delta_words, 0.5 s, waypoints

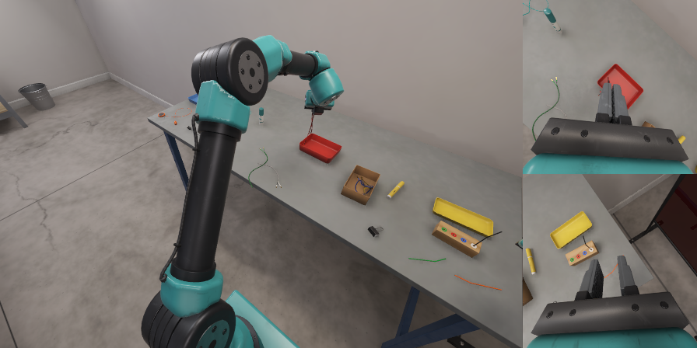R 629 478 216, 63 71 31, 45 -1 -89, 26. L 209 436 791, 6 71 70, 100 1 -9, 2. Camera 1503, 0 72 70, 100 0 0

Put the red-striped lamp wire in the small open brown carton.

R right 0 L right 142 up 19 near 142 cw 26 open 4
